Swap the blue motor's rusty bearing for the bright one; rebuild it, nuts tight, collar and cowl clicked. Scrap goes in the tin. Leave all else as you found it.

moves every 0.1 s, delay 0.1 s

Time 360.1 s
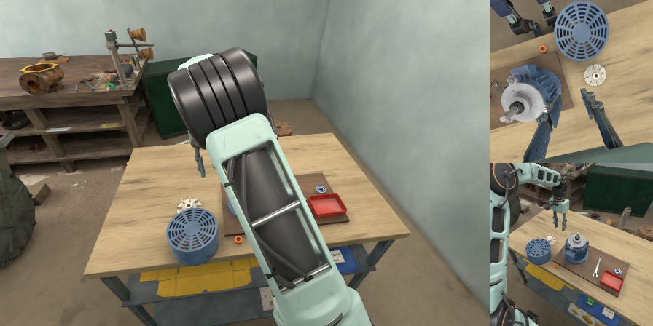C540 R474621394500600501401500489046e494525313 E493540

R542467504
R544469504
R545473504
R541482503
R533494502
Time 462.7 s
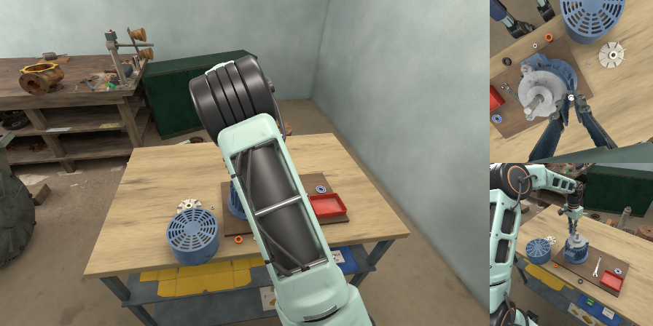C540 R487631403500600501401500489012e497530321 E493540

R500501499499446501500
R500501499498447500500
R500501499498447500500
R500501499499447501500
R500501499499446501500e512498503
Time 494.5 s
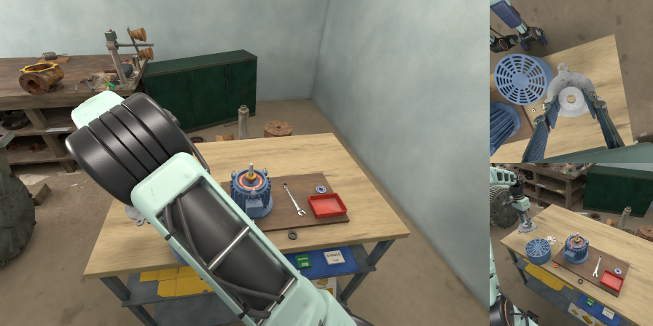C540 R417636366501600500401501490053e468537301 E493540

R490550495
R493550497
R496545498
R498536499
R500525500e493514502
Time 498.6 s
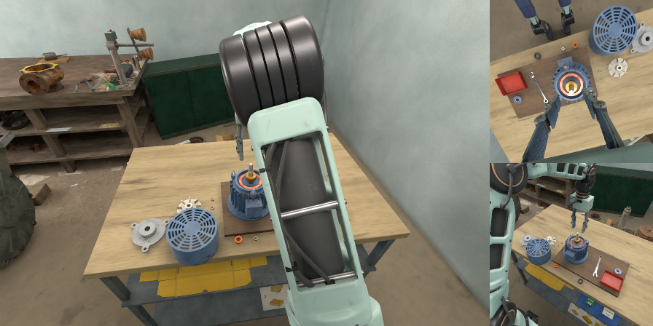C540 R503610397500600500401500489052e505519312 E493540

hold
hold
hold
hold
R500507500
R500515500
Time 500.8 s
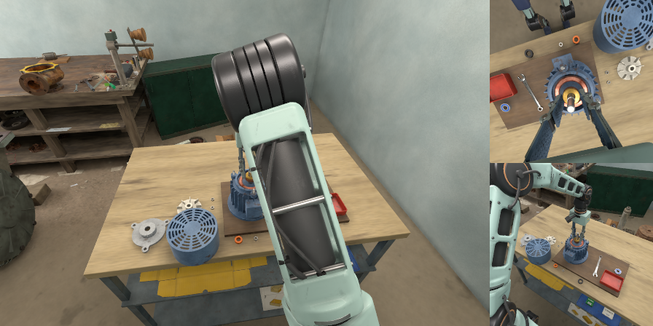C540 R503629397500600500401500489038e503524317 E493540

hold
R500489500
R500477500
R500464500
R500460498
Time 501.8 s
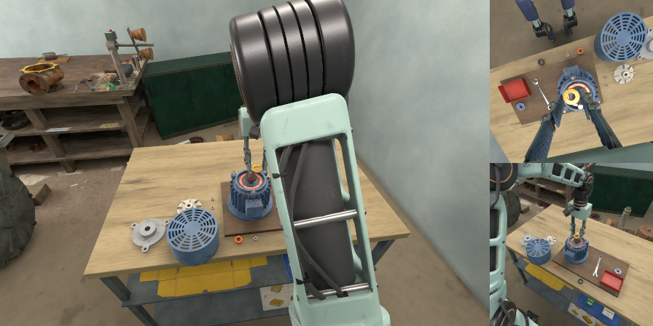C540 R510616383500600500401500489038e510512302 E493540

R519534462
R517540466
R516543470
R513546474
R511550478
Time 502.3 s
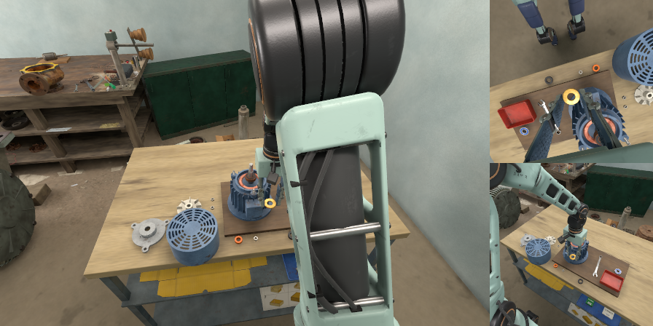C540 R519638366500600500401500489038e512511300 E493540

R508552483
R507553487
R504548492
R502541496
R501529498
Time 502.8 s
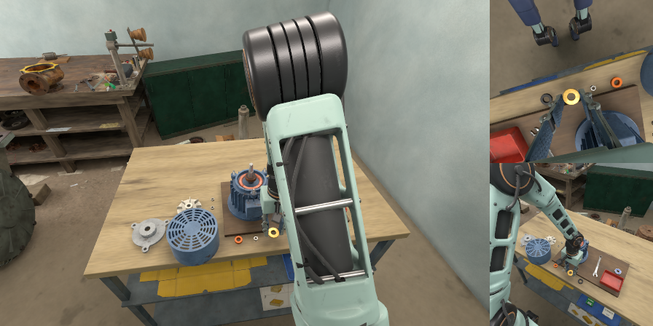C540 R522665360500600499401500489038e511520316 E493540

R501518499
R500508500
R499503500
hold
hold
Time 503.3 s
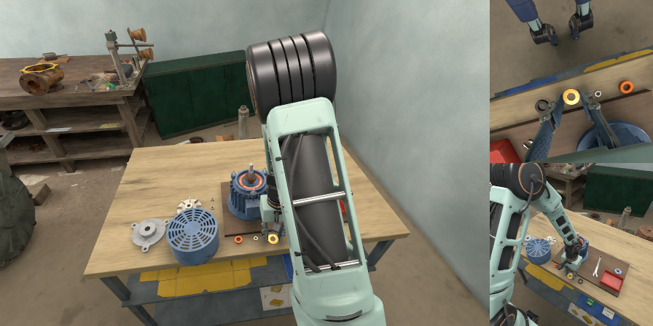C540 R522670360500600500401500489038e512523320 E493540

R500500500500500500515
hold
hold
hold
hold
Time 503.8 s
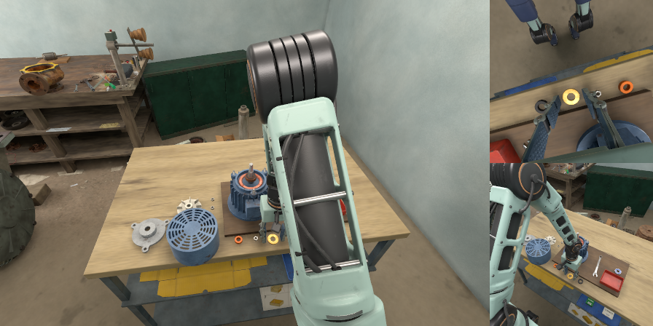C540 R522670360500600500401500489053e512523319 E493540

hold
R500498500
R500493500
R500481501e494490485
R499466503e494483475
R497455505
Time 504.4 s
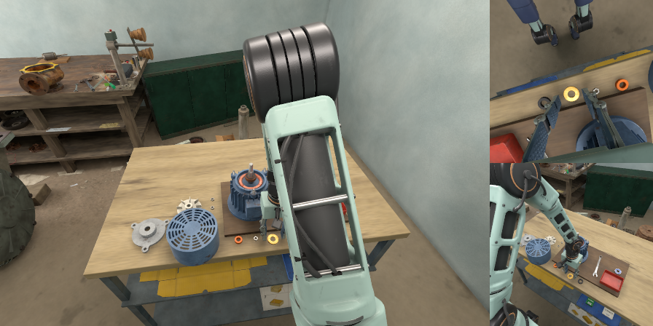C540 R522661360500600500401500489053e511518313 E493540

R496452508
R495452511
R493453514
R491454518
R490455521
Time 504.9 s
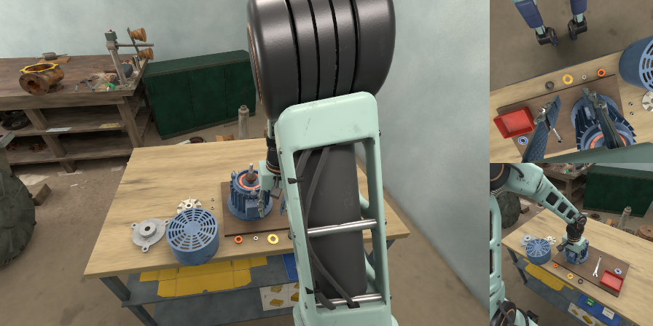C540 R519635367500600501401500489053e512510299 E493540

R488457524
R487459527
R485462531
R483466533
R481470535
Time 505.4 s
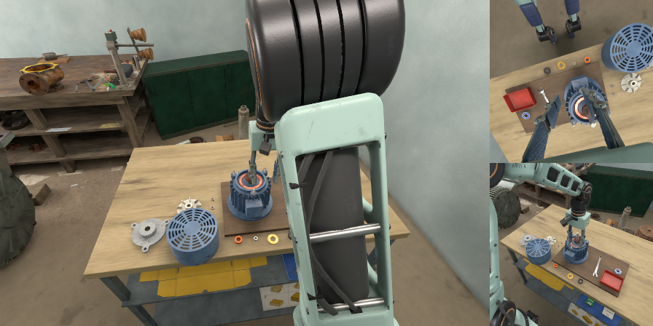C540 R511613381500600500401500489053e511511300 E493540

R480475537
R482484535
R486497528e488517522
R491508519
R496513508
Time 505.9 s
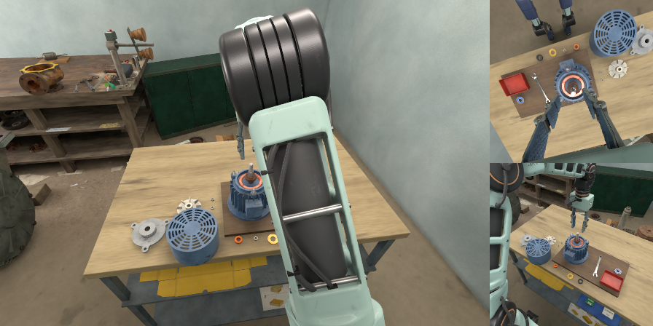C540 R503607396500600499401500489053e505519311 E493540

R499510502501500500500
R500505500
hold
hold
hold
hold
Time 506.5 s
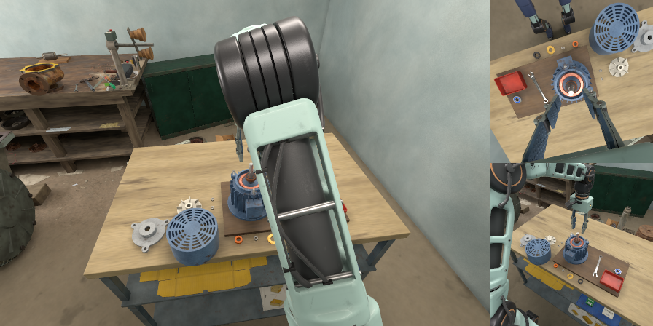C540 R503610397500600500401500489053e505519312 E493540

R500507500
R500517500
R500530500
R500537500
R500535499
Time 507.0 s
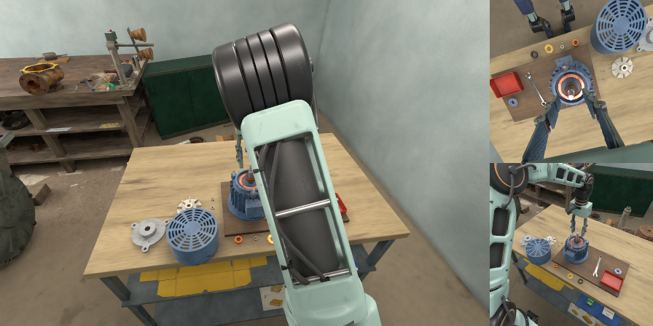C540 R503621397500600500401500489053e503522315 E493540

R501528499
R500518500
R500511500
R500505500
hold
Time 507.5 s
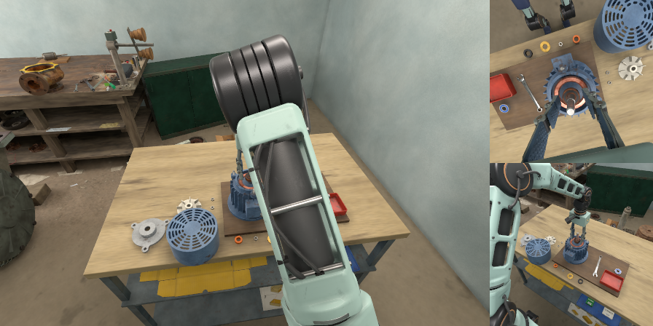C540 R503631397500600500401500489053e503524317 E493540

hold
R500500500500500500460
R500500500500500500460
R500500500500500500460
R500500500500500500460
R500500500500500500490
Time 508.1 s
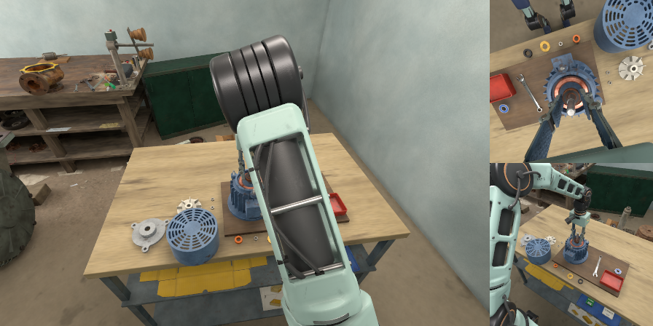C540 R503631397500600500401500489039e503524317 E493540

R500500500500500500490
R500500500500500500490
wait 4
R500494500
R500486500
R499475501
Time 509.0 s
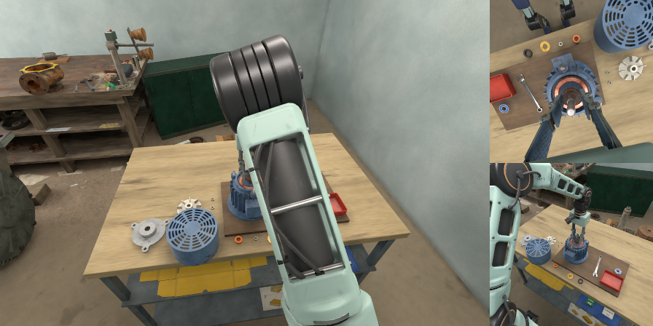C540 R503629397500600500401500489039e503523316 E493540

R499467500
R500465500
R502467500
R511473499
R522482498
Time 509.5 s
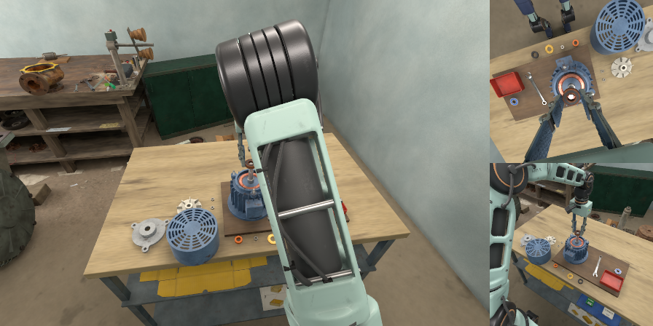C540 R504612397500600501401500489039e506519312 E493540

R536494496e511495498
R547505494e513496500
R550513494500499500500
R551517494
R549520494
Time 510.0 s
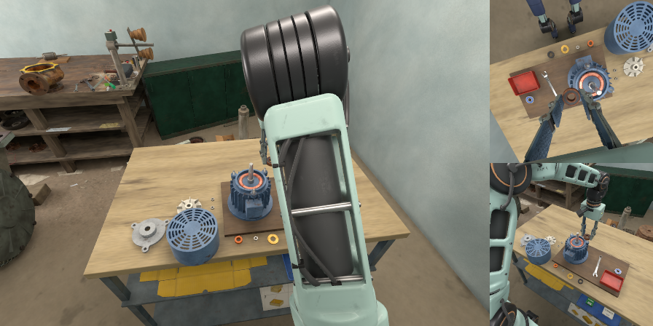C540 R526613395500600500401500488039e514517312 E493540

R547521494
R546523494
R546525494
R545527495
R543529495500499500500
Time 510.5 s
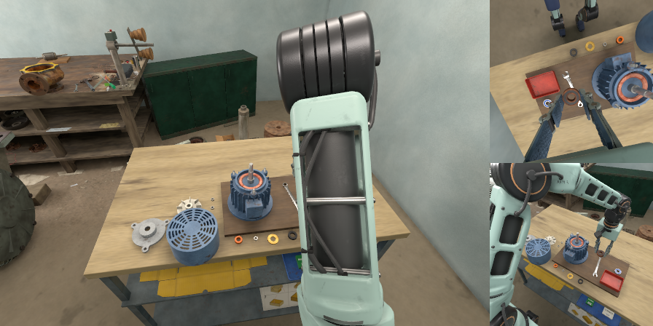C540 R552626392500600500401500488039e523520318 E493540

R541531494e516514518
R539533495
R532535496500500499500
R525535497
R514528498
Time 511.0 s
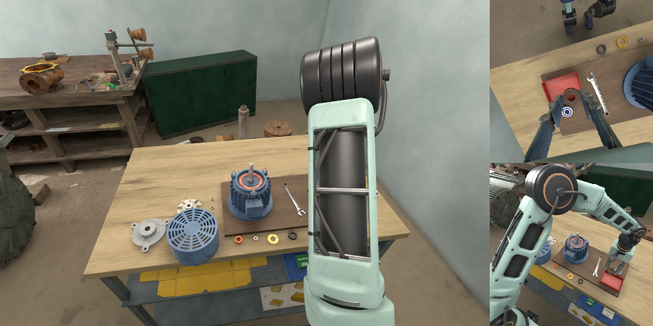C540 R570642390500600500401500487039e531527326 E493540

R504517499
R499508500
hold
hold
hold
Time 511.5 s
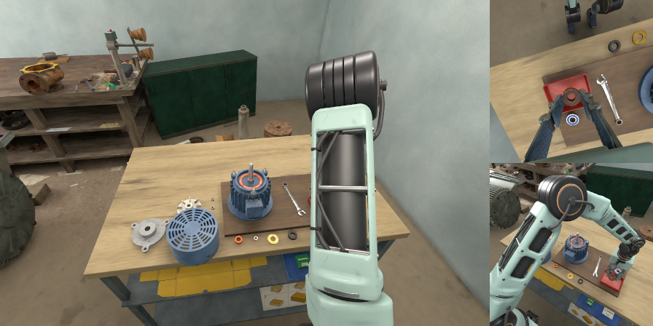C540 R574651389500600500401500487039e533531330 E493540

hold
R504507503500498500500
R506515507
R505524506500498501500
R502526503
R500521500
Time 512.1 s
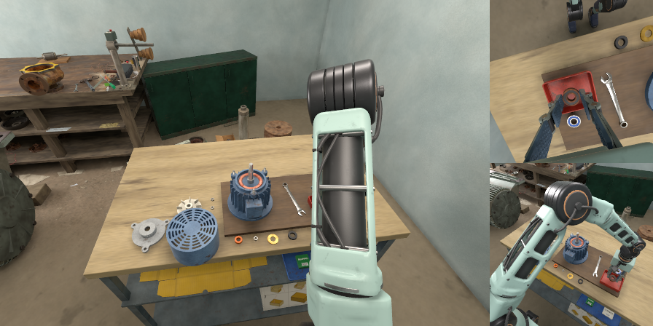C540 R576659391500600499401499485039e537537335 E493540

R500514500
R500506500
hold
hold
R500500500500500500514
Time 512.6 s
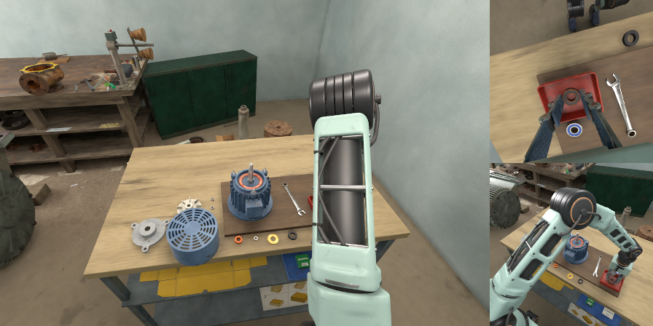C540 R576664391500600500401500485039e537538336 E493540

R500500500500500500507
hold
hold
hold
R500496500
R500490500
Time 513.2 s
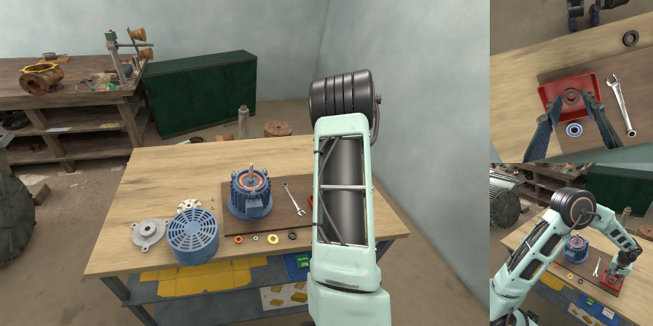C540 R576663391500600500401500485046e537538336 E493540

R500482500
R499477502500501500508
R500478512
R500482524500501500500
R501489536499502500500e498520515
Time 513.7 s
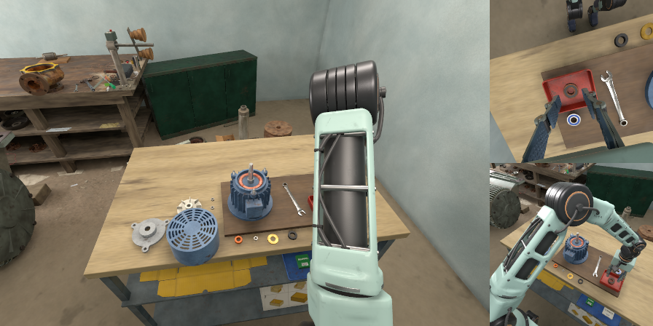C540 R576653395500600501401500486054e536536334 E493540

R501495542499502500500
R500503538500502500500
R501509527
R500512514
R500512505
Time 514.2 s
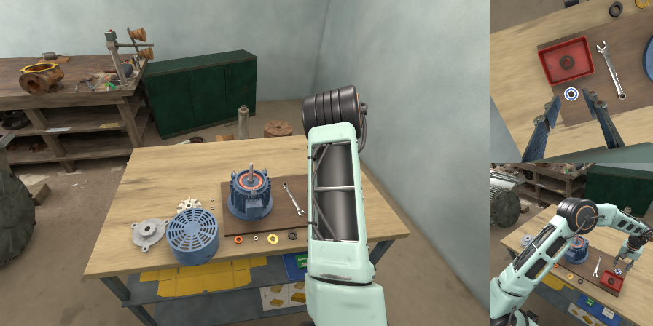C540 R576653412500600499401500489054e538549343 E493540

R500507500
R500503499
hold
hold
hold
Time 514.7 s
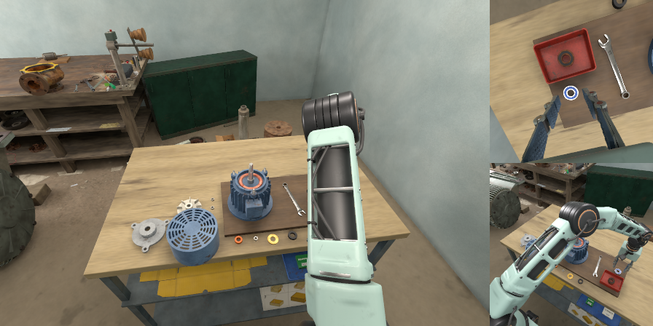C540 R576656413500600500401500489054e538550343 E493540

R501506500
R501512500
R501517501
R501517501
R501514500
R500509499
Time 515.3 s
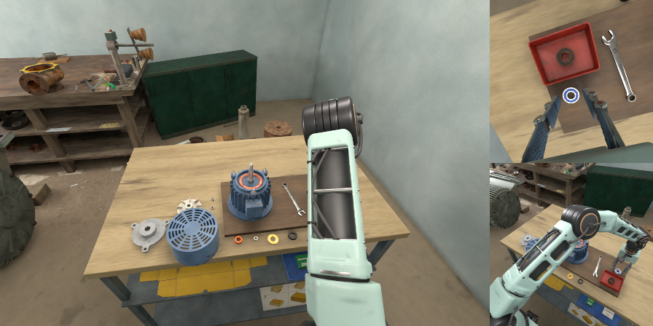C540 R576663413500600500401499489054e539554345 E493540

R500504500
hold
R500500500
R500500499500500499460
R500500500500500499460
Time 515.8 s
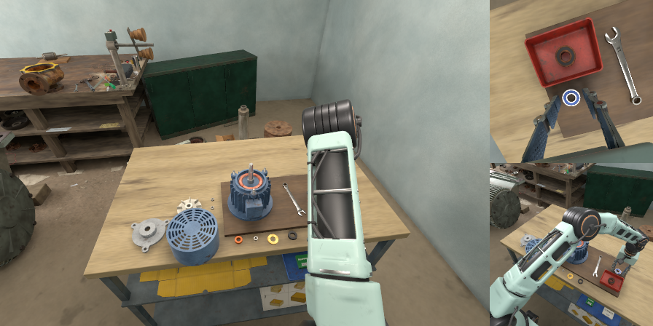C540 R576665413500600500401500489054e539555345 E493540

R500500500500500500460
R500500500500500500460
R500500500500500500490
R500500500500500500490
R500500500500500500490
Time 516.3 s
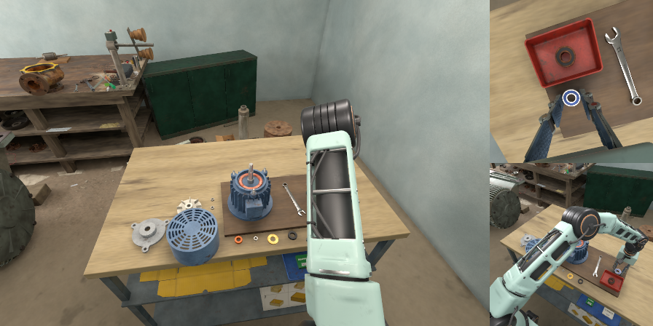C540 R576665413500600500401500489039e539554345 E493540

hold
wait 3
R500494500
R499486500
R491472498
R482462496
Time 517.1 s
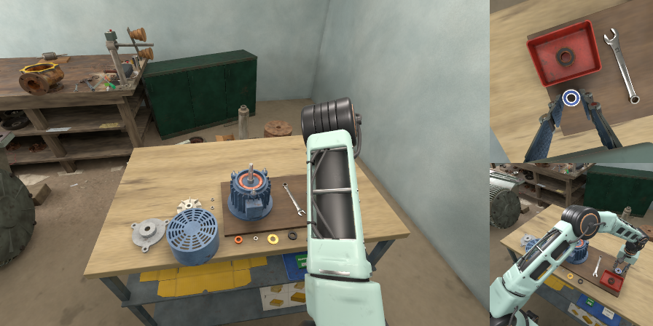C540 R576661413500600500401500489038e537550343 E493540

R472457495
R467459493
R464462493e475475483
R463463493
R461465492
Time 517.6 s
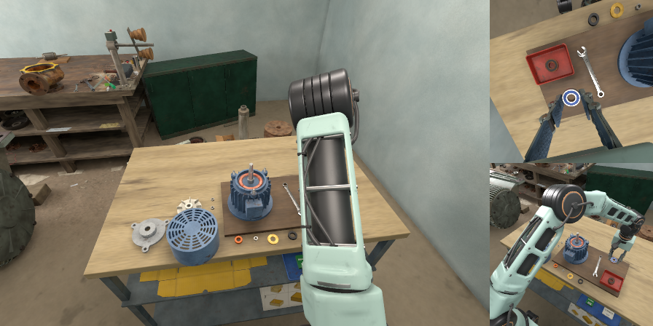C540 R559639409501600501401501489038e525535333 E493540

R460466491
R459467492
R458467492
R458469491
R457471491
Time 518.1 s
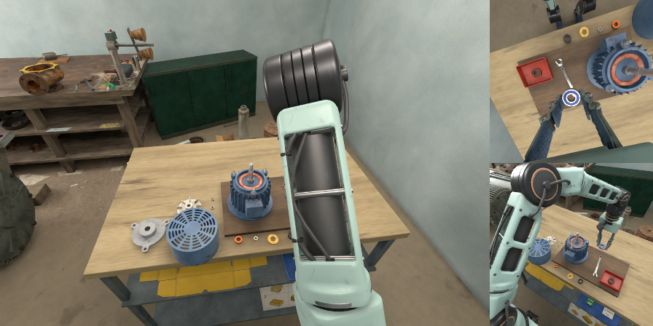C540 R537621404501600500401501489038e516524322 E493540

R456472491
R454474491
R455478491e483493485
R456482491e484495486
R462494492
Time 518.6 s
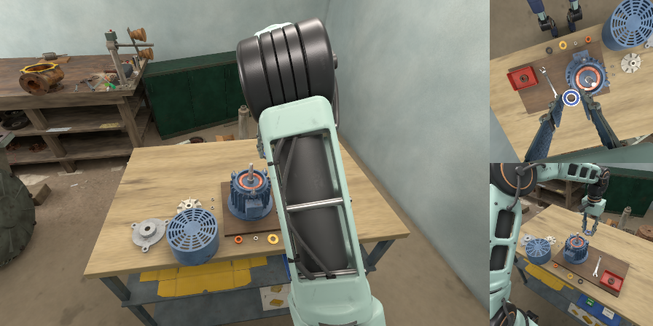C540 R513607399500600500401500489038e507519313 E493540

R473505495
R485512497
R495513499
R500509500
hold
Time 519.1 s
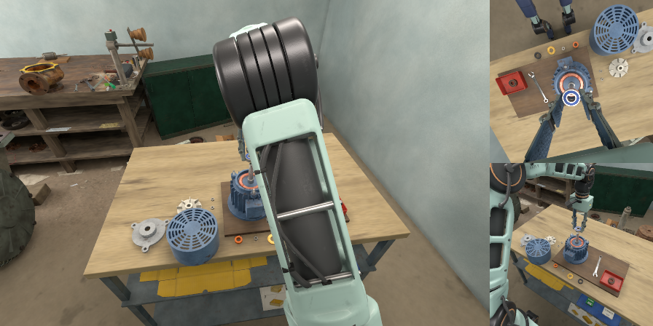C540 R503610397500600500401500489038e504520312 E493540

hold
hold
hold
R500505500
R500511500
R500519500
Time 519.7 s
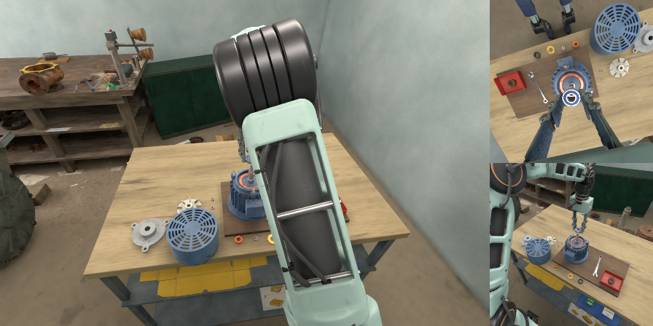C540 R503612397500600500401500489038e504520313 E493540

R500525500501501500500
R500529500
R499528500
R500525499
R500520500
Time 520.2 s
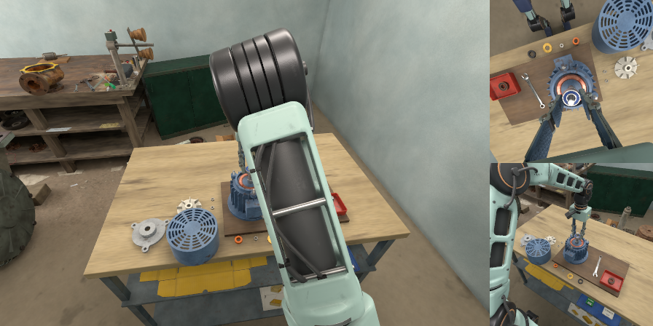C540 R503626397500600500401500490039e502523316 E493540

R500515501
R500510501
R500505501
hold
hold
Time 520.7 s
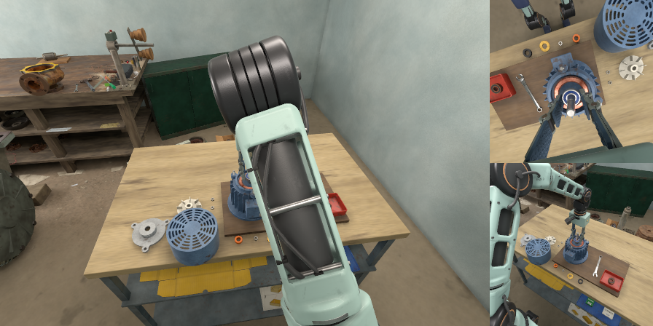C540 R503631397500600501401500490038e502524318 E493540

R500502500499500500515
hold
hold
hold
R500497500
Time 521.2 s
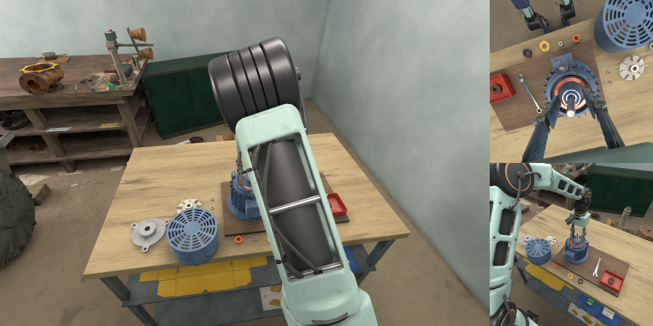C540 R503632397500600500401500490054e502525318 E493540

R500491500
R500482500
R500471500
R500466500e501492490
R500466500500500500500
